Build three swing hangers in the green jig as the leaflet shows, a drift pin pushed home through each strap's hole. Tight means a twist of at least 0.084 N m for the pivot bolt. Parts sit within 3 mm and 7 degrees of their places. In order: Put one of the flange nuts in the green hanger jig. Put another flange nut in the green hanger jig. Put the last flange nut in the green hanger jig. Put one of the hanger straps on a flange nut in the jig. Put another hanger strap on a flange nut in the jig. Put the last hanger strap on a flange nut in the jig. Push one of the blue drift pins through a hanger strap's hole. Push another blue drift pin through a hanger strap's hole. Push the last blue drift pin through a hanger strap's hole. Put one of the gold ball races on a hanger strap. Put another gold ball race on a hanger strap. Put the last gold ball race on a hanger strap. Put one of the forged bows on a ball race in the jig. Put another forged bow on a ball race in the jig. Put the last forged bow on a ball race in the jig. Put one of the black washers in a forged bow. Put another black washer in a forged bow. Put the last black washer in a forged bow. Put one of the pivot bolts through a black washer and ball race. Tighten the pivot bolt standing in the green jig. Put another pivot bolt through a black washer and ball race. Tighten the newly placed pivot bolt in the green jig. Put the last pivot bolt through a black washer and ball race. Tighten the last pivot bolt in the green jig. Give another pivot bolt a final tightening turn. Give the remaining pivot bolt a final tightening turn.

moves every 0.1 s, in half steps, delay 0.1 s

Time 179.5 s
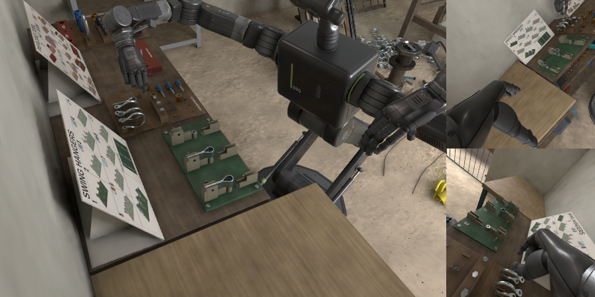C545 R438676498506599491543489410008t515531624i516564626m506543574r490540566l479539560e473644577 L597637398500600500598500521096t515512623i521394624m504394625r487393622l472396602e666651399

R426544577498498502500
R430554572
R436562568
R445566557500500500500
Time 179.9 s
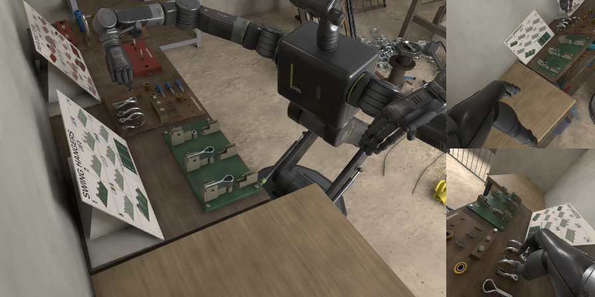C545 R422686513505599490544488411008t515531624i516564626m506543574r490540566l479539560e472648576 L597637398500600500598500521096t515512623i521394624m504394625r487393622l472396602e666651399

R461558542
R476542526
R489520513500498502500
hold
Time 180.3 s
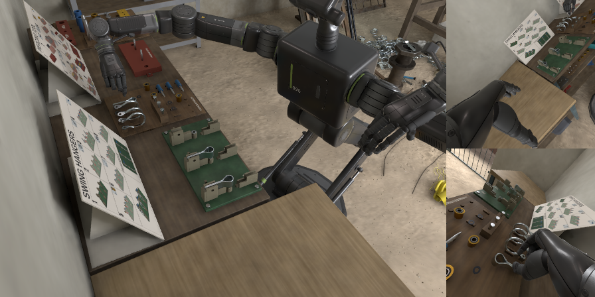C545 R415697521506599489544488411008t515531624i516564626m506543574r490540566l479539560e470654571 L597637398500600500598500521096t515512623i521394624m504394625r487393622l472396602e666651399

hold
R502498500
hold
hold
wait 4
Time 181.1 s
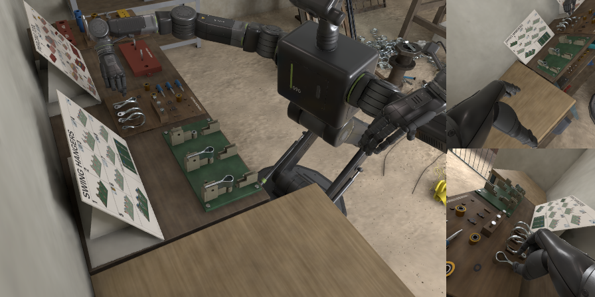C545 R414698521505599490545488411008t515531624i516564626m506543574r490540566l479539560e469654570 L597637398500600500598500521096t515512623i521394624m504394625r487393622l472396602e666651399

hold
R504498500
hold
R502496500
Re502492498
hold
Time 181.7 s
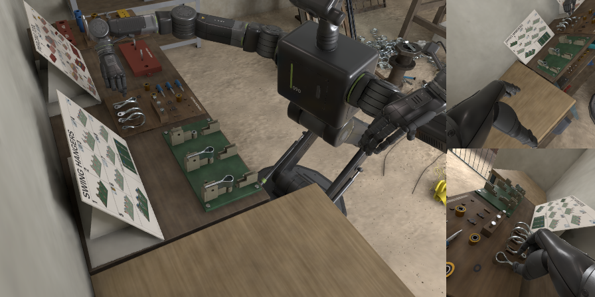C545 R415698521505599490545488411008t515531624i516564626m506543574r490540566l479539560e469654570 L597637398500600500598500521096t515512623i521394624m504394625r487393622l472396602e666651399

hold
R502518502
R500536502
R500544502
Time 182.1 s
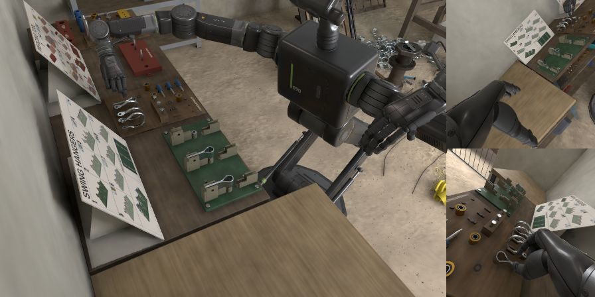C545 R415700521505599490545488411008t515531624i516564626m506543574r490540566l479539560e470654570 L597637398500600500598500521096t515512623i521394624m504394625r487393622l472396602e666651399

R500536500
R502528500
R502522502
R502512502
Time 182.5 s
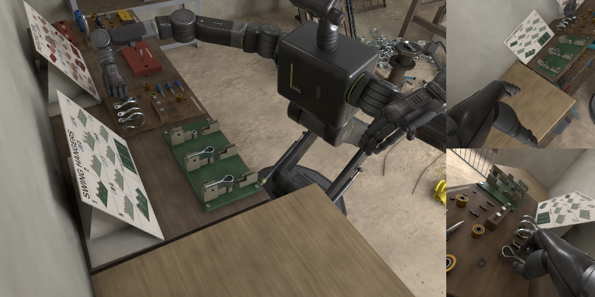C545 R414708521505599490545488411008t515531624i516564626m506543574r490540566l479539560e469657570 L597637398500600500598500521096t515512623i521394624m504394625r487393622l472396602e666651399

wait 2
Rt500503500i500497500
Rt500505500i500494500
hold
Rt500505500i501494500
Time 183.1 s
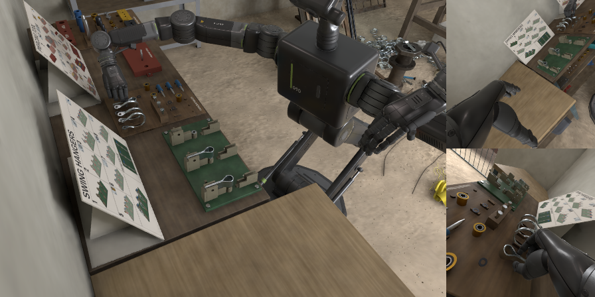C545 R414709521505599490545488411004t515533624i516561626m506543574r490540566l479539560e469658570 L597637398500600500598500521096t515512623i521394624m504394625r487393622l472396602e666651399

Rt500504500i501494500
Rt500504500i501494500
Rt500505500i500499499
R502498502t500503499i501494498
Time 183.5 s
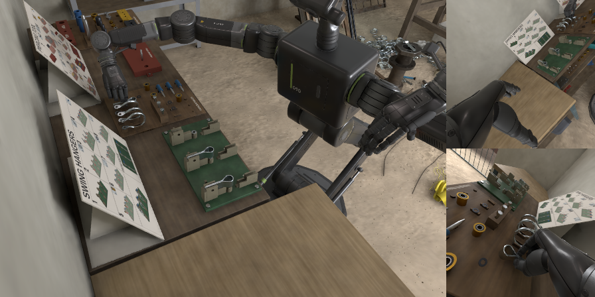C545 R414709521505599490545488411000t515537625i516556627m506543574r490540566l479539560e469658570 L597637398500600500598500521096t515512623i521394624m504394625r487393622l472396602e666651399

Rt500507497i501490496m501500497r500500497l500500498
Ri501492497
Ri501495498m500500497r500500497l501500497
Rt501509497i501496498m500500497r500500497
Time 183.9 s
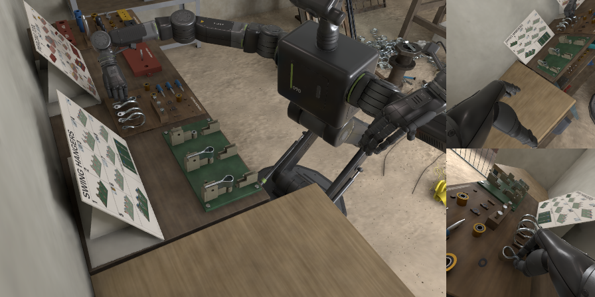C545 R415709521505599490545488411000t515536625i517552626m506543572r490540564l479540558e469658570 L597637398500600500598500521096t515512623i521394624m504394625r487393622l472396602e666651399

Rm500500497r500500497l501500498
Rm500500497r500500497l500500498
hold
Ri500496498m500500497r500501498l500500498
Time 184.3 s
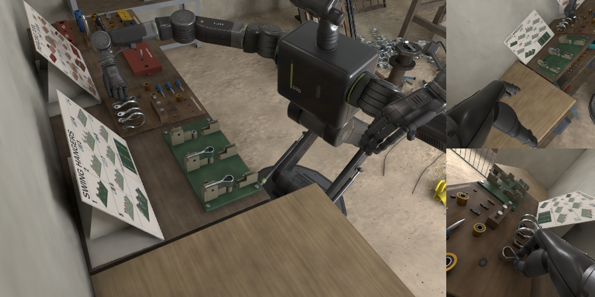C545 R414709521505599490545488411000t515536625i517552626m506543568r490540560l479540555e469658570 L597637398500600500598500521096t515512623i521394624m504394625r487393622l472396602e666651399

R502490502
R502474502
R504454498m500501499r499501498l500501499
R508442495
R521432486500502500500
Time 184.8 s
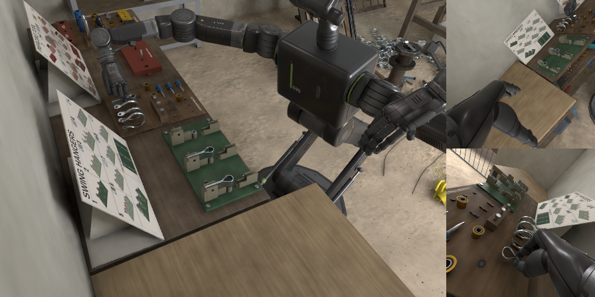C545 R415705521505599490545488411000t515535625i517552626m506544565r490541558l479540553e469657571 L597637398500600500598500521096t515512623i521394624m504394625r487393622l472396602e666651399

R538420473
R557420459502502500500
R572430450
R581446443504500500500
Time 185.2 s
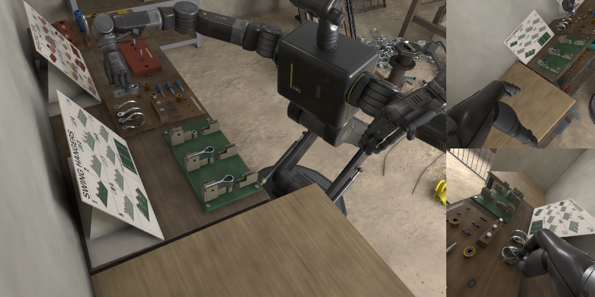C545 R421690516505599490544489411000t515535625i517552626m506544565r490542557l478541553e472651577 L597637398500600500598500521096t515512623i521394624m504394625r487393622l472396602e666651399

R587460438e510484525
R591472436502502498500e508486517
R593482434502502498500e509488511
R593492434502502500500
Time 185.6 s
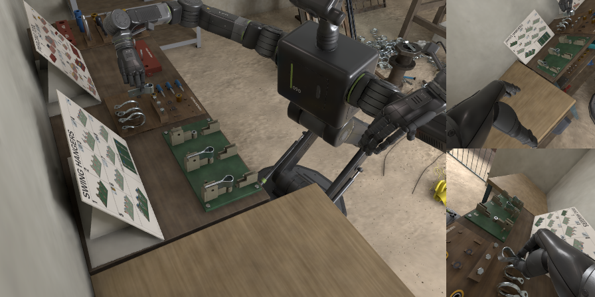C545 R438682503505600493543491410000t515535625i517552626m506544565r490542557l478541553e474648582 L597637398500600500598500521096t515512623i521394624m504394625r487393622l472396602e666651399

R593500434502502500500
R591510436502502498500t502510497i501497498r500501500l500501499
R589520436502502498500e494494480
R583530439e494490476
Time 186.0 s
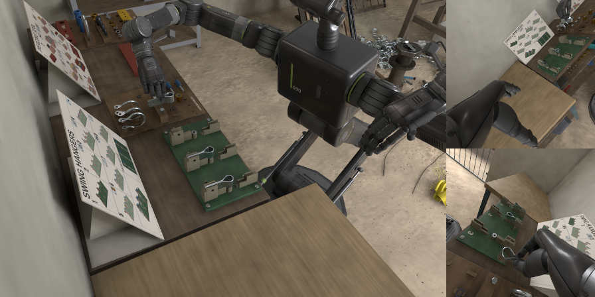C545 R457682490505600495542493409000t515535625i517552626m506544565r490542557l478541553e474647581 L597637398500600500598500521096t515512623i521394624m504394625r487393622l472396602e666651399

R579538443502500500500e492492473
R564542456e492498475
R544536470
R525524486
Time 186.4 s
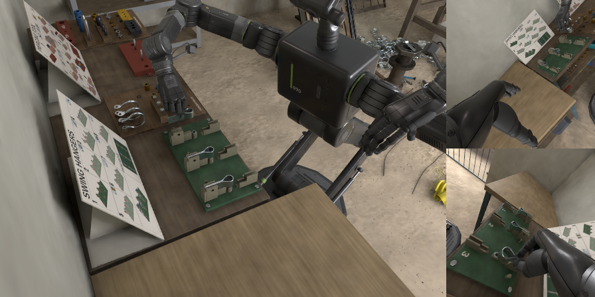C545 R473690478506600497541495409000t515535625i517552626m506544565r490542557l478542552e472646576 L597637398500600500598500521096t515512623i521394624m504394625r487393622l472396602e666651399

R510510495500502500500
hold
R500498502
hold
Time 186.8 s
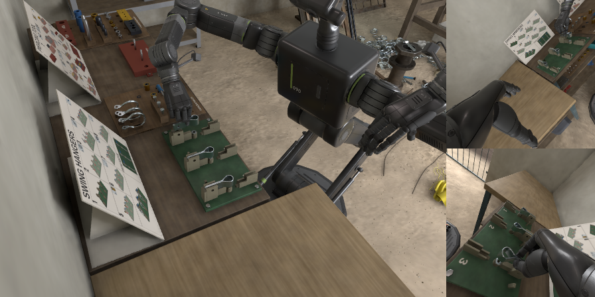C545 R476693476506600497541495409000t515535625i517552626m506544565r490542557l478542552e472646575 L597637398500600500598500521096t515512623i521394624m504394625r487393622l472396602e666651399

hold
hold
hold
R500498504
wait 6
R502502502497500506500
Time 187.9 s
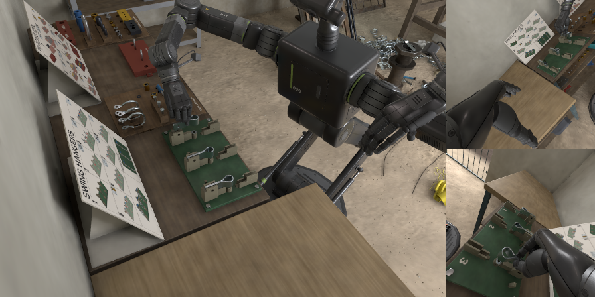C545 R476694476506600497541495409000t515535625i517552626m506544565r490542557l478542552e472646575 L597637398500600500598500521096t515512623i521394624m504394625r487393622l472396602e666651399

R504508504493502513500
R505508506
R502504504
R500502502
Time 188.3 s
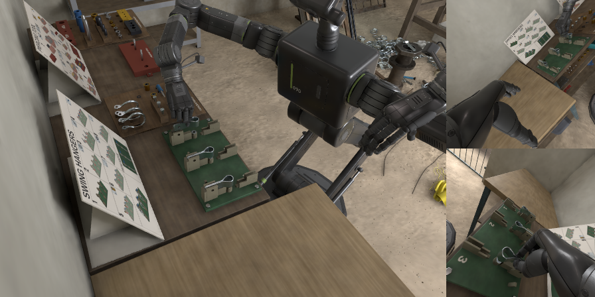C545 R476695476500600494540494409000t515535625i517552626m506544565r490542557l478542552e472647577 L597637398500600500598500521096t515512623i521394624m504394625r487393622l472396602e666651399

R502502498
R500504500502500498500
R500504502502500496500
R498510502501500494500
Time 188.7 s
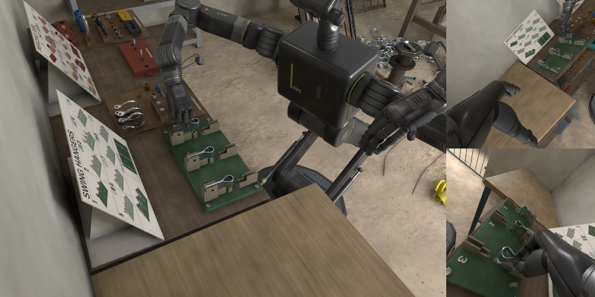C545 R476696476501600495540495409000t515535625i517552626m506544565r490542557l478542552e472647577 L597637398500600500598500521096t515512623i521394624m504394625r487393622l472396602e666651399

R498516502501500494500
R498520500503500494500
R498516500
R496510498502500498500
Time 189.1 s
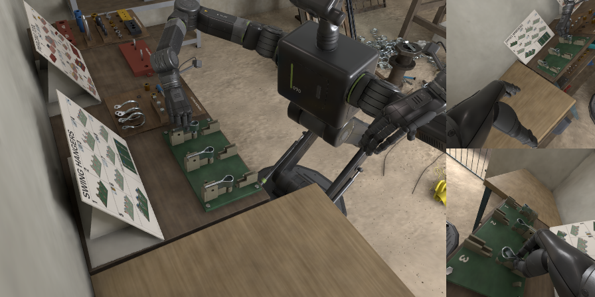C545 R476700476505600496540494408000t515535625i517552626m506544565r490542557l478542552e472649575 L597637398500600500598500521096t515512623i521394624m504394625r487393622l472396602e666651399

R494504499
hold
R500500502
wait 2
Rt502508498i500498499
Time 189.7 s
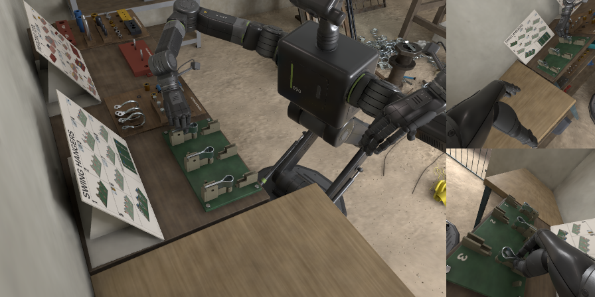C545 R475701476506600497540495408000t515535625i517552626m506544565r490542557l478542552e471649574 L597637398500600500598500521096t515512623i521394624m504394625r487393622l472396602e666651399

Rt501503499i500499500
Rt500499500i500501500
Rt500499500i500501501
Rt500498500i500502501
Rt500498500i499503501
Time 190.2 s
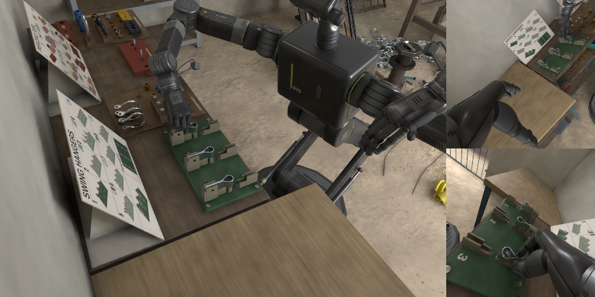C545 R475701476506600497540495408000t515534625i517553626m506544565r490542557l478542552e471649574 L597637398500600500598500521096t515512623i521394624m504394625r487393622l472396602e666651399

Rt500495500i499507501m500500501r500499501l500499501
Rt500494500i499510500m500499505r500500503l501498504
Rt500497500i499508499m500500506r500500504l500499503
Rt500500499i499504499m500501504r500500504l500500503
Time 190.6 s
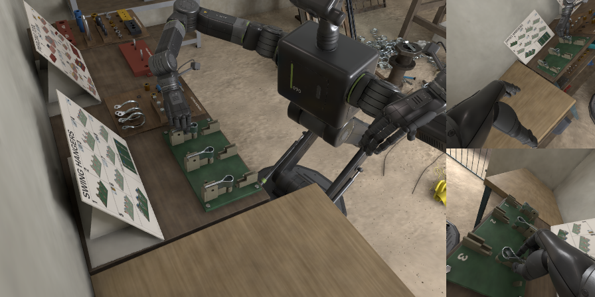C545 R475701476506600497540495408009t515529625i516560627m506544568r490542559l478540554e471649574 L597637398500600500598500521096t515512623i521394624m504394625r487393622l472396602e666651399

Rt500503499m500500502r500500503l500500503
Rt500503500m500500502l501500502
Rr500500502
Rm500500502l500500501
Rm500500502
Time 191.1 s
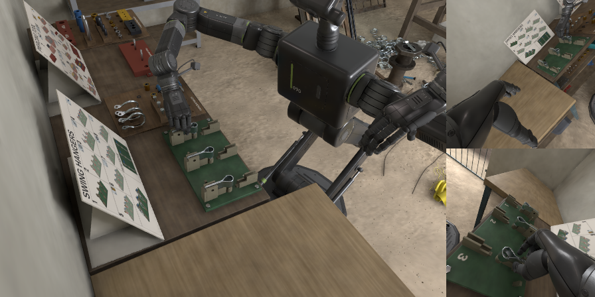C545 R475701476506600497540495408007t515531625i515563626m506544572r490542564l479540557e471649574 L597637398500600500598500521096t515512623i521394624m504394625r487393622l472396602e666651399

Rr500499501l500500501
hold
Rm500499501r500499501
R500490502r500499501l501499501
R500478502
R500468500
R500468500e502484498
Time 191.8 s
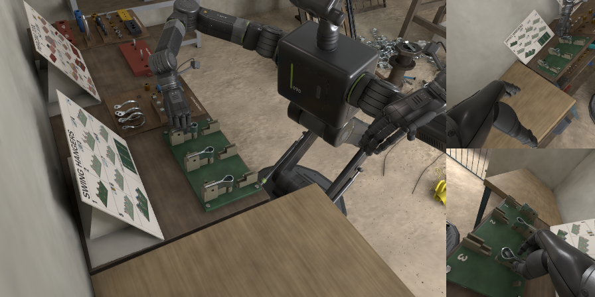C545 R475700476506600497540495408007t515531625i515563626m506543575r490540566l479539559e471649574 L597637398500600500598500521096t515512623i521394624m504394625r487393622l472396602e666651399

R500478502
R500490502
R502496502
hold
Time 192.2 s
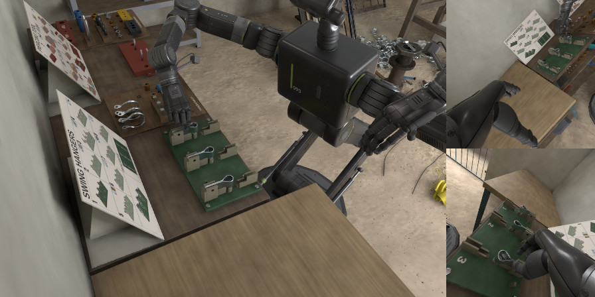C545 R475695475506600497540495408007t515531625i515563626m506543575r490540566l479539559e472647574 L597637398500600500598500521096t515512623i521394624m504394625r487393622l472396602e666651399

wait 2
Rt500495501i500506501
Rt499482502i499520502
Rt500468501i499534500
Rt500465498i500535497
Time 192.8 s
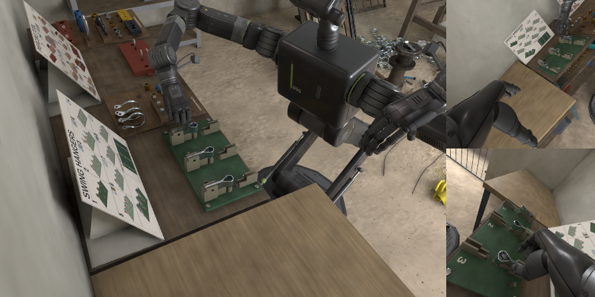C545 R475695475506600497540495408023t515521626i515575628m506543575r490540566l479539559e472647574 L597637398500600500598500521096t515512623i521394624m504394625r487393622l472396602e666651399

Rt501473496i501524496
Rt500485497
hold
hold
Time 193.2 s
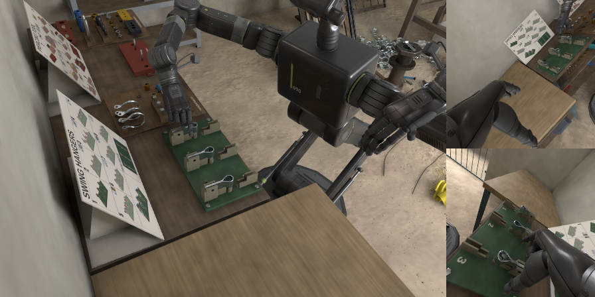C545 R475695475506600497540495408070t515489623i515604624m506543575r490540566l479539559e472647574 L597637398500600500598500521096t515512623i521394624m504394625r487393622l472396602e666651399

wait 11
R499492510498508500500t500509501i500496501
R498484522498518500500t500514501i500490501
R495480539498530500500t500514500i500488501
R494482551500536500500t500511494i500491499
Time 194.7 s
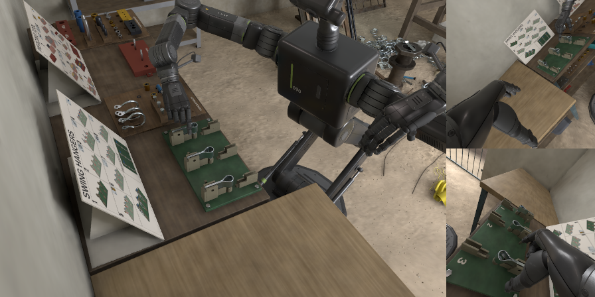C545 R474694477506600496534494406060t515496624i515599626m506543575r490540566l479539559e473647577 L597637397500600500598500521096t515512623i521394624m504394625r487393622l472396602e666651399

R491486559498538500500t500511488i500491491
R491488563498538500500t501511484i500489484
R492490567498540502500t501510488i501489484
R490492569500540502500t501512493i501490490
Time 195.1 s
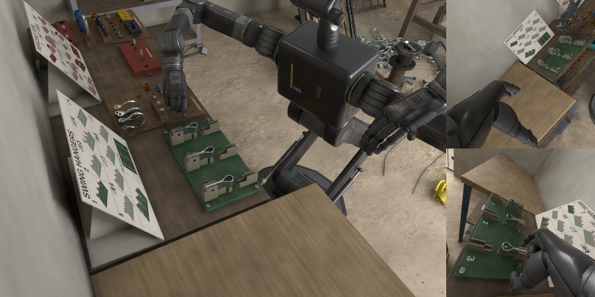C545 R473691488504600493509493401036t516512614i515583618m506543575r490540566l479539559e478649592 L597637398500600500598500521096t515512623i521394624m504394625r487393622l472396602e666651399

R490496571500538502500t501510497i501490496
R490498573500538500500t501511499i501490499
R490498573500538500500t501508500i501489500
R488500575500540502500i501495500
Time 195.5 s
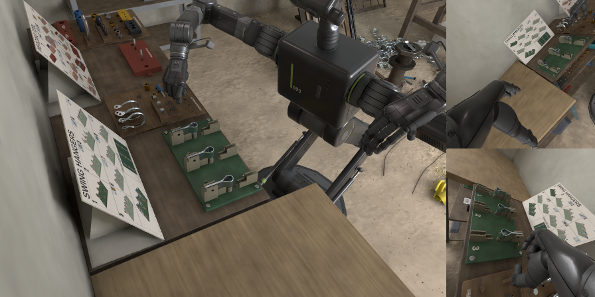C545 R470690502501600492481492402017t517524607i517570608m506543575r490540566l479539559e487657606 L597637398500600500598500521096t515512623i521394624m504394625r487393622l472396602e666651399

R488502575500540502500i501495500
R489506577500540502500t499497500i500499500e558556545
R489508577500538502500t500497499i501495499m500500498r500500498l500500499e557558537
R489510577500538502500t500501499i500499500m500501500r500500501l500500501e559556533
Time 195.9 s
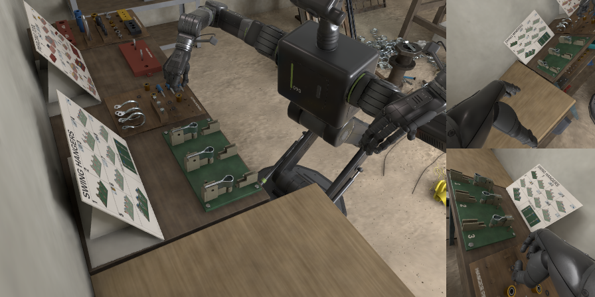C545 R468691518498600491454491412009t517529607i518563608m506543575r490540566l479539559e499668616 L597637398500600500598500521096t515512623i521394624m504394625r487393622l472396602e666651399

R489512577502538500500t501504500r500500501e557550527
R489514577502538500500t500501500i499500500m500500501r500500501l500500501
R487518577502538502500t500501499i500497499m500500499r500500499l500500499
R483522578500540502500t500501500i500500501m499500500r500500499l500500499
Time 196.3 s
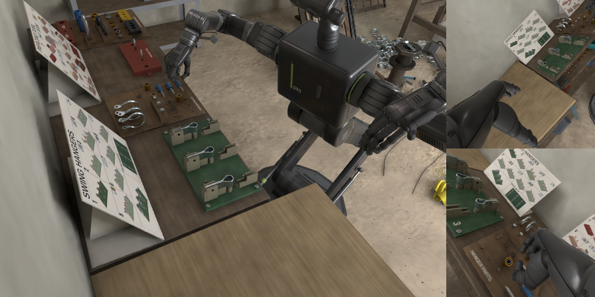C545 R466694534495600492432491427008t518530607i518562608m507544574r490540566l479539560e511679622 L598637398500600500598500521096t515512623i521394624m504394625r487393622l472396602e666651399

R481528578500538502500t500502500i500499500e564534515
R482530572502534502500i500502500m500500501r500500501e557534509
R491530553502528500500i500501500
R501524534502520500500
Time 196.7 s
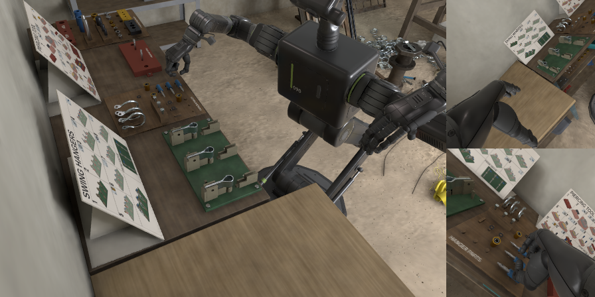C545 R462699550491599494416490447006t517532606i518561608m506544574r490540565l478539559e524686626 L598637398500600500598500521096t515512623i521394624m504394625r487393622l472396602e666651399

R505516516
hold
R500500498500500500500
hold
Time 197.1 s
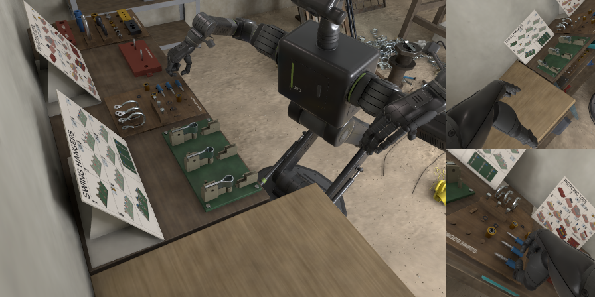C545 R462703555491599495411490455006t517532606i518562608m506544574r490540566l478539559e530689627 L598637398500600500598500521096t515512623i521394624m504394625r487393622l472396602e666651399

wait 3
R498498496
hold
R498500498
hold
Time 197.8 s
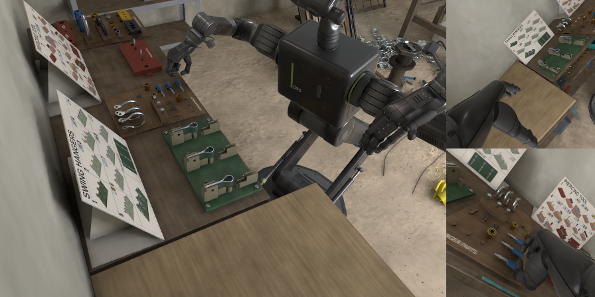C545 R462703554491599495411490455006t517532606i518562608m506544574r490540566l478539559e529688627 L598637398500600500598500521096t515512623i521394624m504394625r487393622l472396602e666651399

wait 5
R503520492
R507540483500502500500e510508501
R507548483e512508501
R505542488500502502500e512508499
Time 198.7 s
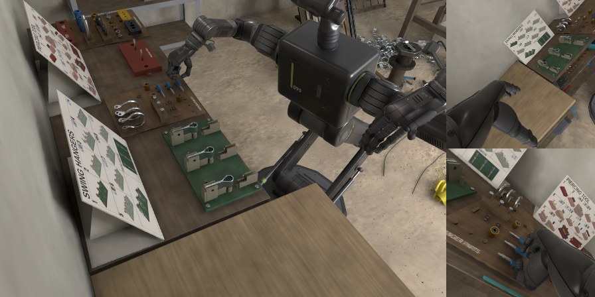C545 R463707553491599495411490456006t517532606i518562608m506544574r490540566l478539559e530689627 L598637398500600500598500521096t515512623i521394624m504394625r487393622l472396602e666651399

R503536494e514508499
R502528498
R500516500
hold
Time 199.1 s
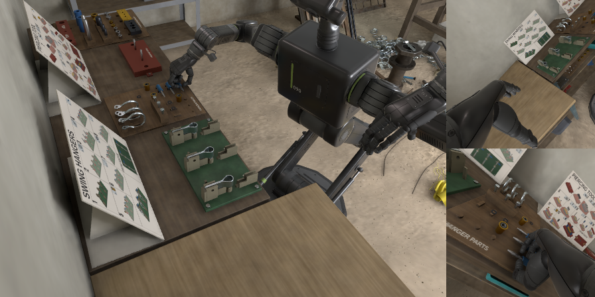C545 R464714551490599495411489456006t517532606i518562608m506544574r490540566l478539559e533690627 L598637398500600500598500521096t515512623i521394624m504394625r487393622l472396602e666651399

hold
hold
Rt500505500i500495500
hold
Ri500495500
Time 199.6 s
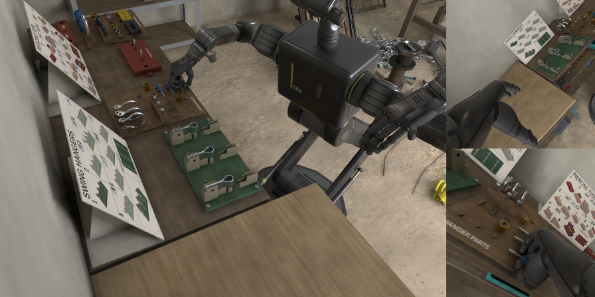C545 R464715551490599495411489456003t517534606i518560608m506544574r490540566l478539559e533690627 L598637398500600500598500521096t515512623i521394624m504394625r487393622l472396602e666651399

Ri501495500
Ri501495500
Rt500498500i500499499
Rt501504496i501494495m500500498r500500498
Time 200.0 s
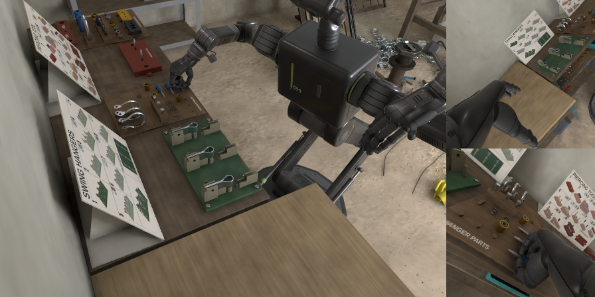C545 R464715551490599495411489456000t517536607i519555609m506544574r490540566l478539559e533690627 L598637398500600500598500521096t515512623i521394624m504394625r487393622l472396602e666651399

Rt502512492i503488491m500500497r500500497l501500497
Rt502517489i504483488m500500497
Rm500500497r500500497
Rt502517490i504482488m500500497r500500497l501501498
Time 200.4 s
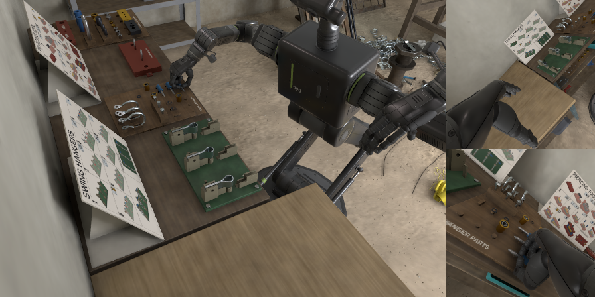C545 R464715551490599495411489456000t518537604i519554607m507544571r490540563l479539557e533690627 L598637398500600500598500521096t515512623i521394624m504394625r487393622l472396602e666651399

Rm500500497l501501498
Rm500500497r500500497l500501498
Rm500500497l500500498
Rt502517490i504482487m500500497r500501497l500500498
R498496498
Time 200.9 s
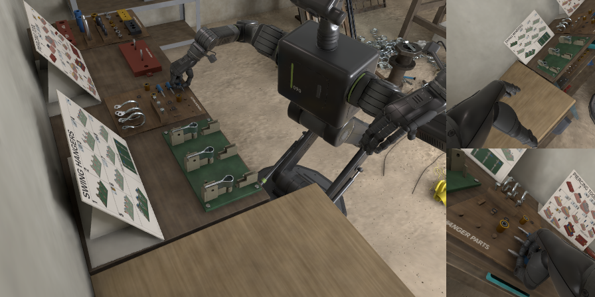C545 R464715551490599495411489456000t518537605i519554608m507544567r490540560l479540554e533690627 L598637398500600500598500521096t515512623i521394624m504394625r487393622l472396602e666651399

R498482498m500500497r500501498l500501498
R495466494
R486456477500500498500m500501498r500501498
R476456454e416466485
